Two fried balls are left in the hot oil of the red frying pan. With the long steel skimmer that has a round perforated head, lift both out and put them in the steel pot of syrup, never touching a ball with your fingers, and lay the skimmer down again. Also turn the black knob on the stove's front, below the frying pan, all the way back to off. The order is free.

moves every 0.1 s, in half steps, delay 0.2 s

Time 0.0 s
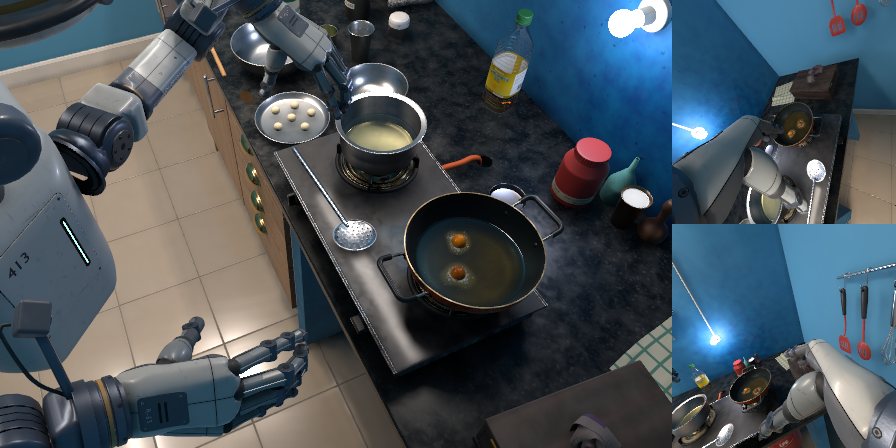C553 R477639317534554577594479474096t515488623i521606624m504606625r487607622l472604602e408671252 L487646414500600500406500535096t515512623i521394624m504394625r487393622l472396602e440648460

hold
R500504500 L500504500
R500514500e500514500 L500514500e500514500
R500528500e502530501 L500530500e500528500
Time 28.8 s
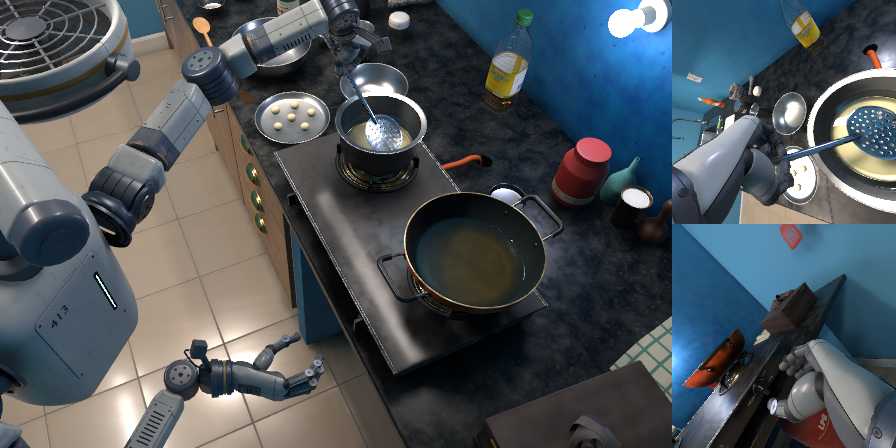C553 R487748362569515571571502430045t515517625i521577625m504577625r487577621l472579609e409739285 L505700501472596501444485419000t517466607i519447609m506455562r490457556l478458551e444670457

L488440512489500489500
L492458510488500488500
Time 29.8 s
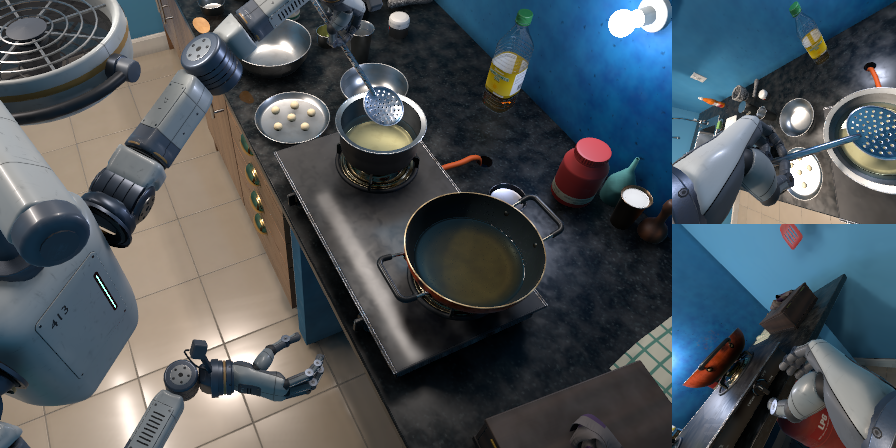C553 R487748362569516571571502430045t515517625i521577625m504577625r487577621l472579609e409739285 L503685503479598495443484420000t517466607i519447609m506455562r490457556l478458551e447660453

hold
hold
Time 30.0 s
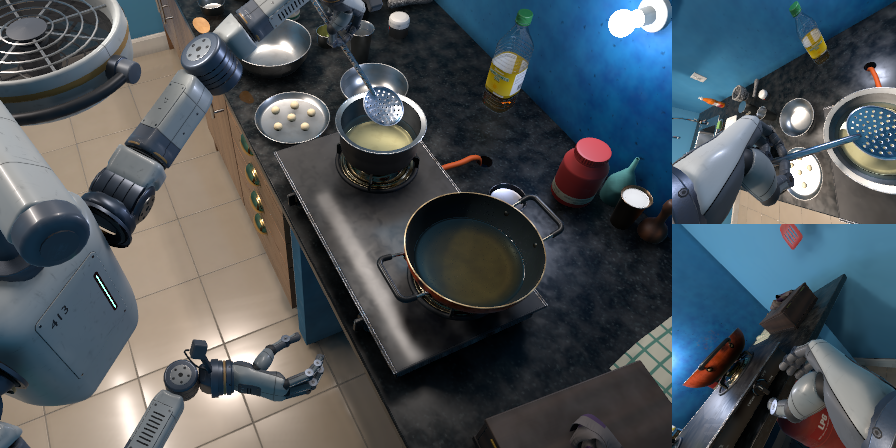C553 R487748362569516571571502430045t515517625i521577625m504577625r487577621l472579609e409739285 L503685503479598495443484420000t517466607i519447609m506455562r490457556l478458551e447660453

hold
L495504491498502499500
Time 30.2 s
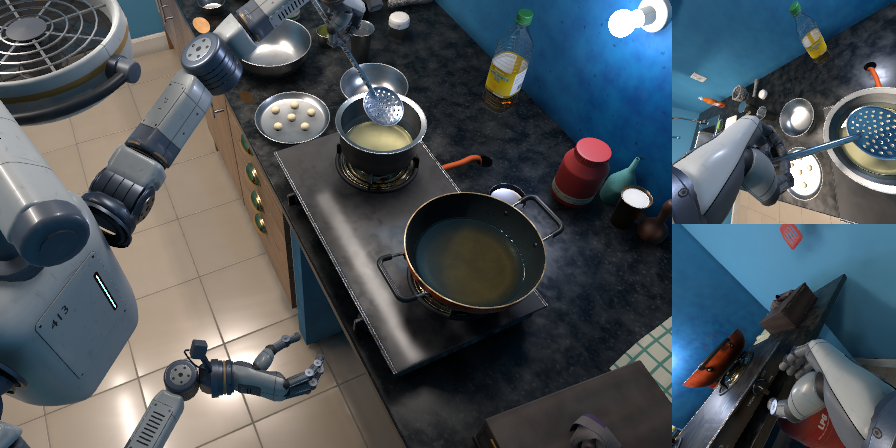C553 R487748362569516571571502430045t515517625i521577625m504577625r487577621l472579609e409739285 L503685503479598495443484420000t517466607i519447609m506455562r490457556l478458551e447660453

L492508477497504497500
L488516460497508492500
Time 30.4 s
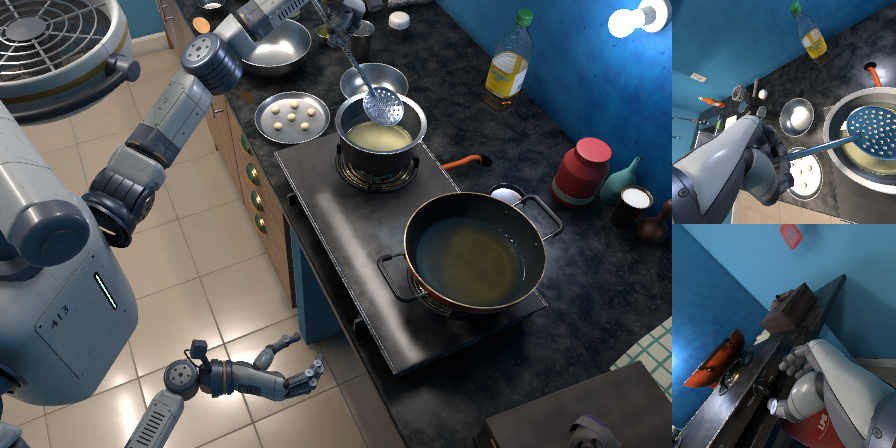C553 R487748362569516571571502430045t515517625i521577625m504577625r487577621l472579609e409739285 L503685503479598495442483420000t517466607i519447609m506455562r490457556l478458551e447660453

L485518446496512488500
L485518442495512487500
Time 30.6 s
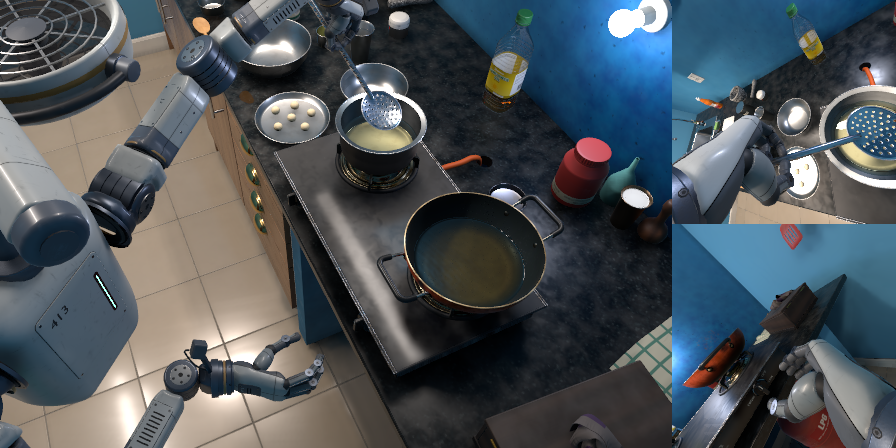C553 R487748362569515571571502430045t515517625i521577625m504577625r487577621l472579609e409739285 L501687499481598495440484422000t517466607i519447609m506455562r490457556l478458551e441668458

L485516448496510490500
L485516453495508491500e502566496
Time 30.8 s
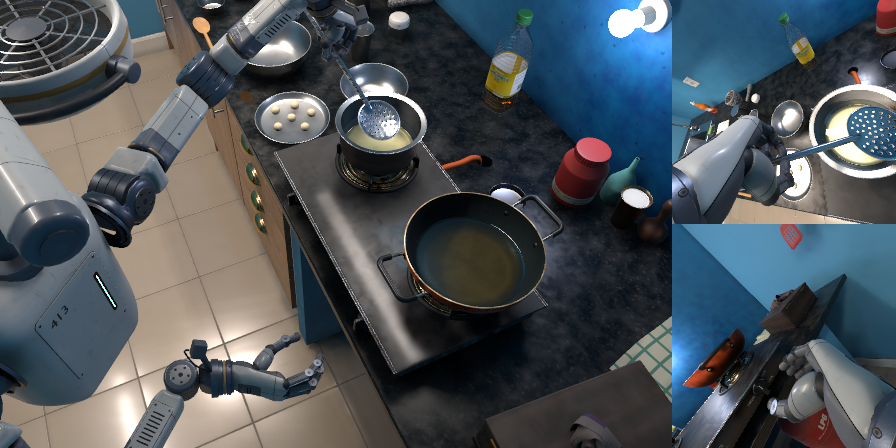C553 R487748362569516571571502430045t515517625i521577625m504577625r487577621l472579609e409739285 L500689493487599494435487425000t517466607i519447609m506455562r490457556l478458551e441680460

L485518457495508491500e484548502
L483522458497508492500e468538509
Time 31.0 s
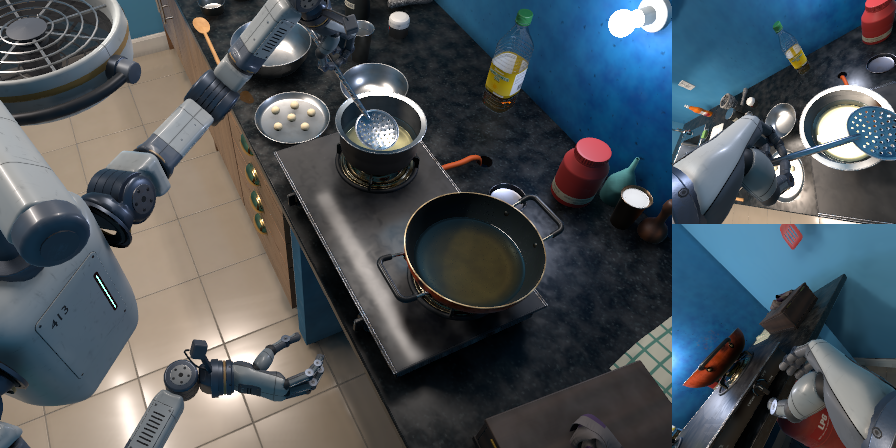C553 R487748362569516571571502430045t515517625i521577625m504577625r487577621l472579609e409739285 L499690489490599494433488426000t517466607i519447609m506455562r490457556l478458551e442685460

L479536446496510490500e458554507
L475554434493514486500e455574499
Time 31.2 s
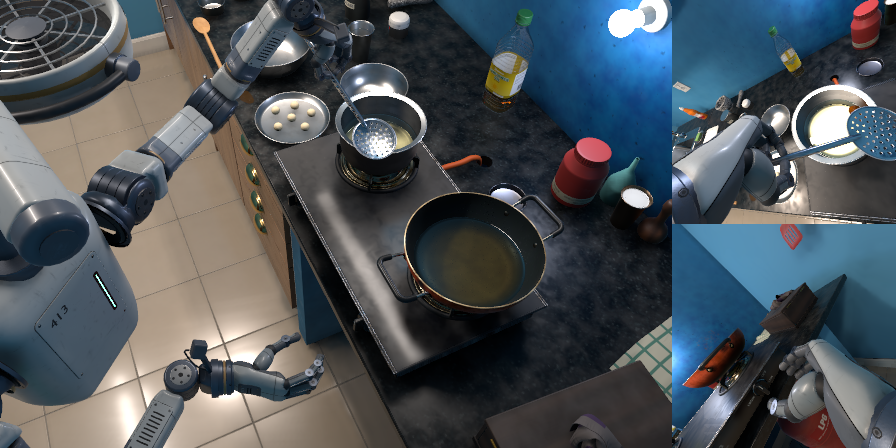C553 R487748362569516571571502430045t515517625i521577625m504577625r487577621l472579609e409739285 L497693483494600492430490429000t517466607i519447609m506455562r490457556l478458551e439692460

L475574434493514484500e443584492
L481584442495512487500e430574491
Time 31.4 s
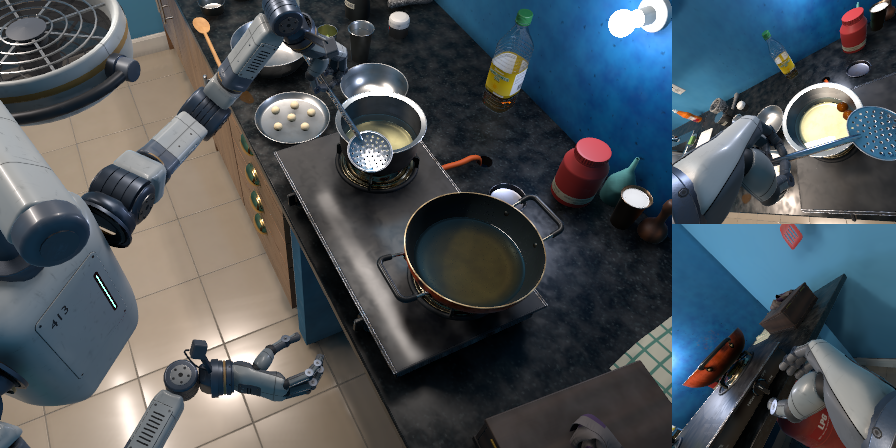C553 R487748362569516571571502430045t515517625i521577625m504577625r487577621l472579609e409739285 L494698476498600491426493433000t517466607i519447609m506455562r490457556l478458551e434700460

L483590447494510489500e421562487
L483592452494510489500e425564478
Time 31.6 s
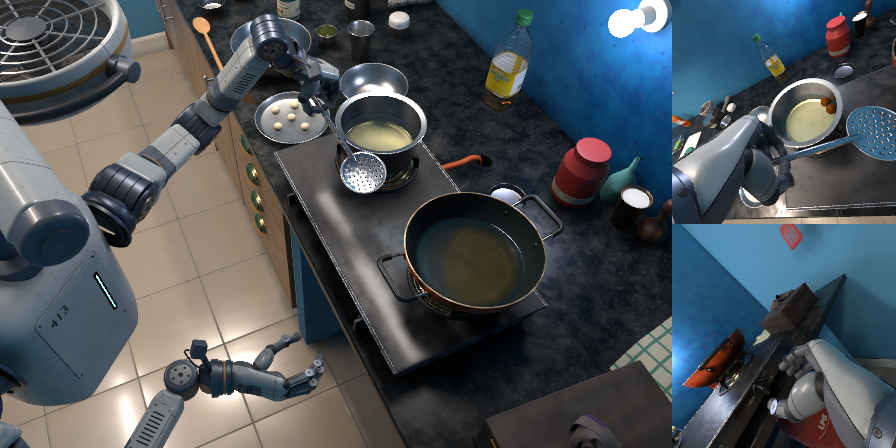C553 R487748362569515571571502430045t515517625i521577625m504577625r487577621l472579609e409739285 L493708470503599490423496436000t517466607i519447609m506455562r490457556l478458551e426708459

L487594458496508490500e436564467
L493594469497506492500
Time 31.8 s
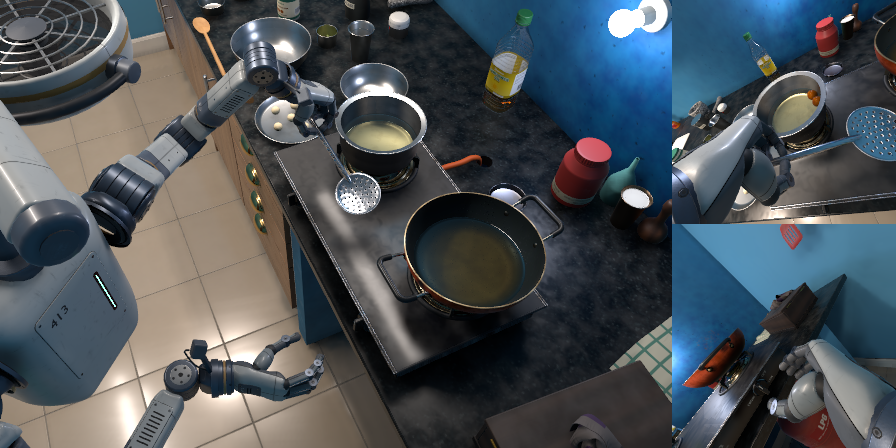C553 R487748362569515571571502430045t515517625i521577625m504577625r487577621l472579609e409739285 L491718464507599488421498439000t517466607i519447609m506455562r490457556l478458551e418715457

L499588480497506497500
L504582491
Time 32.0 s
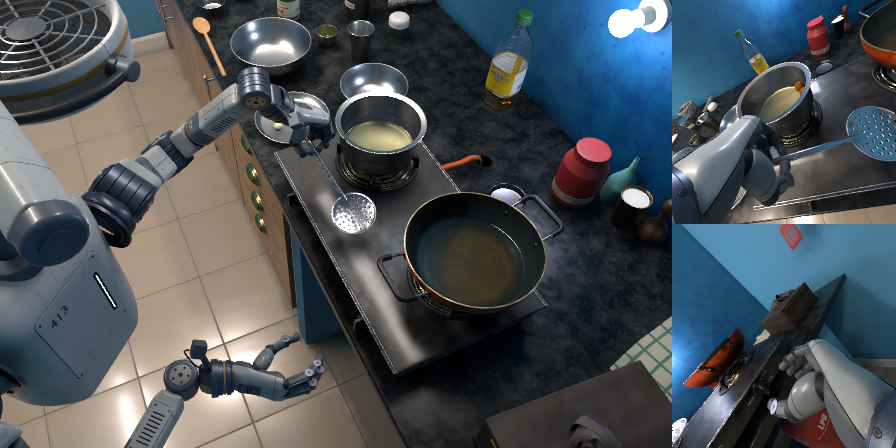C553 R487748362569516571571502430045t515517625i521577625m504577625r487577621l472579609e409739285 L490725461509599487420499440000t517466607i519447609m506455562r490457556l478458551e414719455

L504570500
L504562502
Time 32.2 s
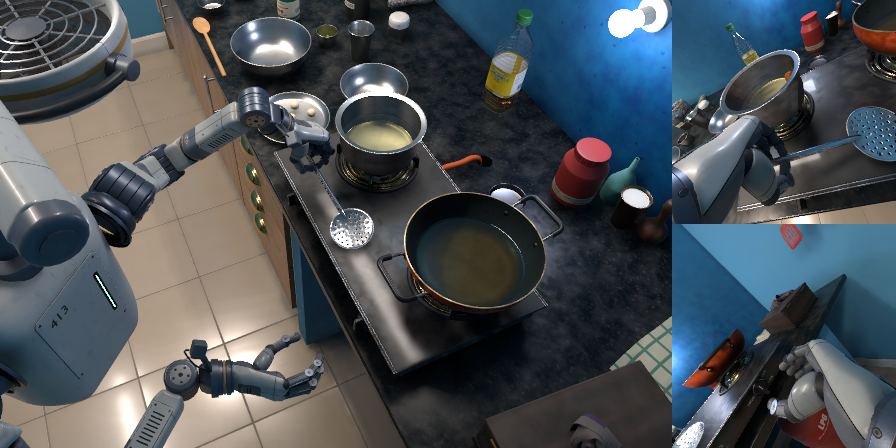C553 R487748362569516571571502430045t515517625i521577625m504577625r487577621l472579609e409739285 L490735460510599486419500442000t517466607i519447609m506455562r490457556l478458551e410724451

L502546501501500498500
L500532500
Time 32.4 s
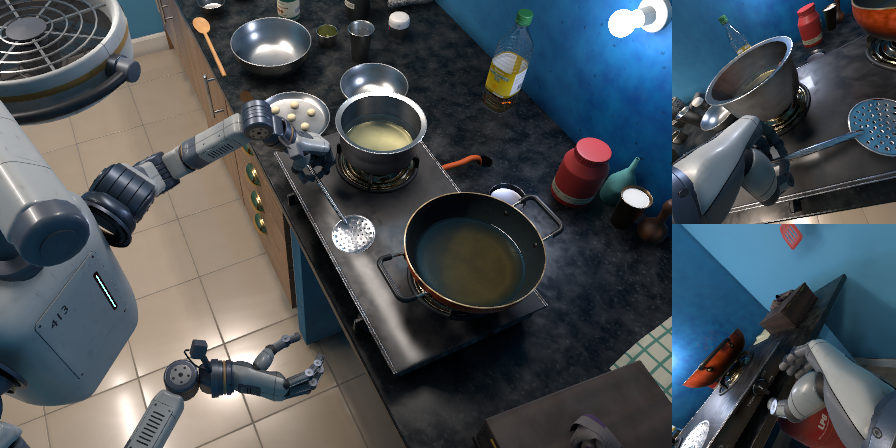C553 R487748362569516571571502430045t515517625i521577625m504577625r487577621l472579609e409739285 L491744460510599486419499442000t516466607i519447609m506455562r490457556l478458551e406728447

L500520500
L500512500
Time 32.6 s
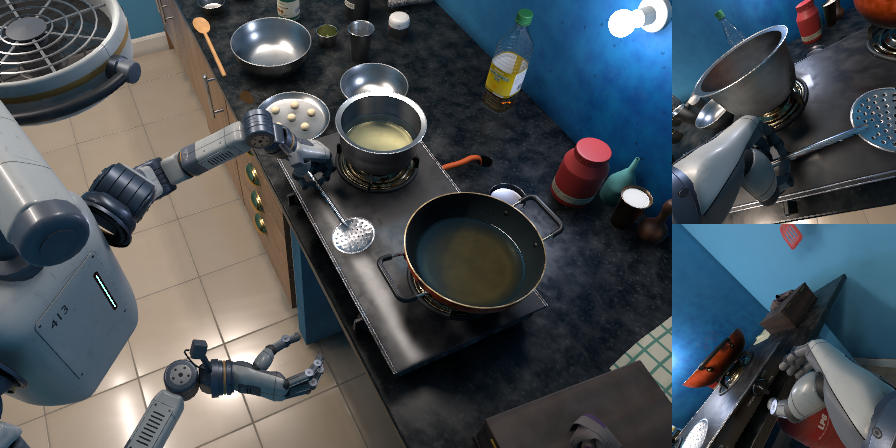C553 R487748362569516571571502430045t515517625i521577625m504577625r487577621l472579609e409739285 L491747460510598486419500442000t516466607i519447609m506455562r490457556l478458551e405729445

L500506500t502490494i504516486
Lt501495497i502512490
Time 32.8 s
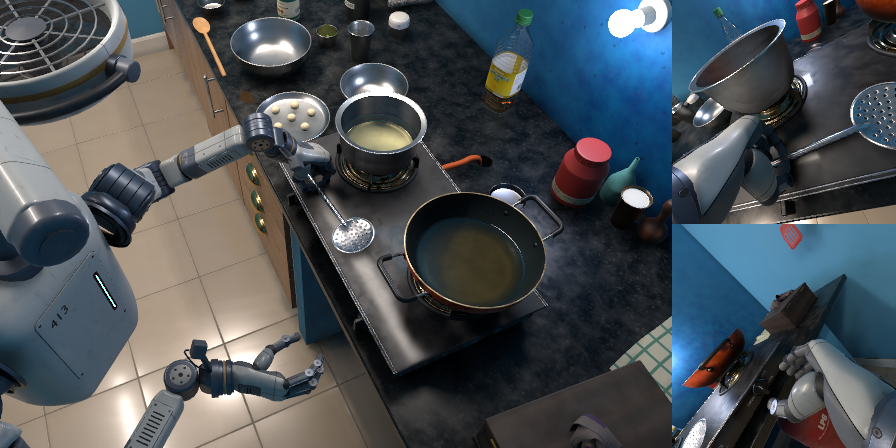C553 R487748362569516571571502430045t515517625i521577625m504577625r487577621l472579609e409739285 L491749460510598486419500442000t516466606i519447609m506455562r490457556l478458551e404730445

Lt501498498i502510492
Lt501498499
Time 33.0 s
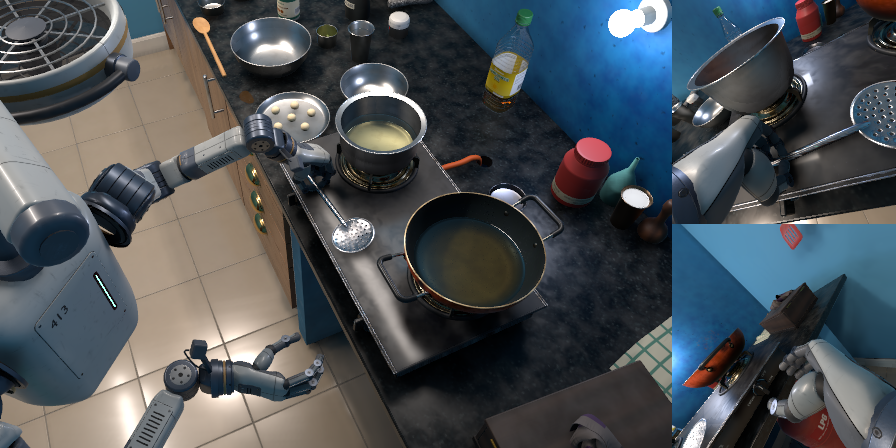C553 R487748362569515571571502430045t515517625i521577625m504577625r487577621l472579609e409739285 L491749460510598486419500442000t516466606i519447608m506455562r490457556l478458551e404730445

Lt500498500i501508495
Lt500499500i500503499
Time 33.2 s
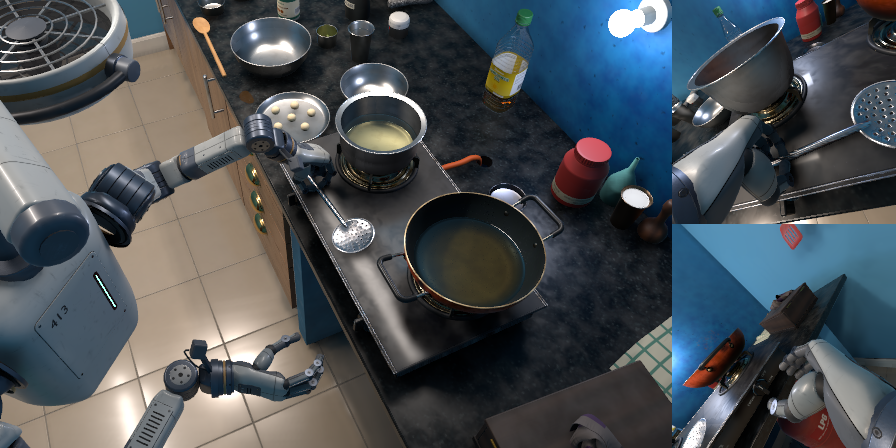C553 R487748362569515571571502430045t515517625i521577625m504577625r487577621l472579609e409739285 L491749460510598486419500442000t517466606i520447608m506455562r490457556l478458551e404730445

Lt500501500i500499500
Lt499503500i499497500
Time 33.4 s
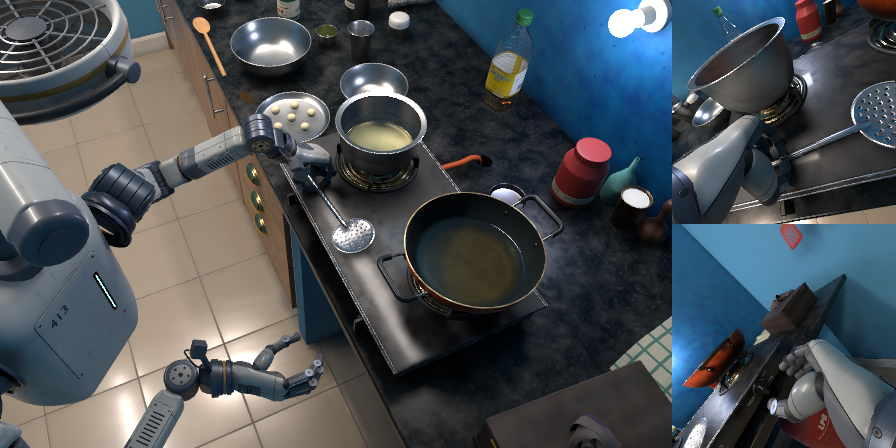C553 R487748362569515571571502430045t515517625i521577625m504577625r487577621l472579609e409739285 L491749460510598486419500442001t517466607i521447608m506455562r490457556l478458551e404730445

Lt499505500i499495499
Lt499511500i499485499m500501505r500502504l500501504
